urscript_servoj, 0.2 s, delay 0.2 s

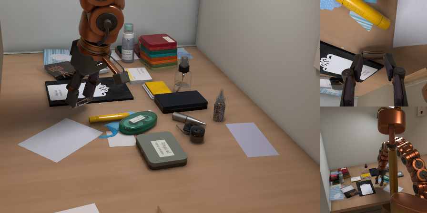R joints -52 15 -6 20 30 22 53, 251 502 795, -33 4 -94, -13 -99 0, 41. Torso joints 485. Camera 833 -217 1236, -41 79 -45, 87 49 5
servoj([-0.9033, 0.2556, -0.1119, 0.3477, 0.5189, 0.3876, 0.9195])
rq_move(147)
set_torso([0.485])

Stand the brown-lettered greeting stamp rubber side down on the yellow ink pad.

servoj([-0.9377, 0.2134, -0.2645, 0.3780, 0.5304, 0.3287, 1.1525])
rq_move(167)
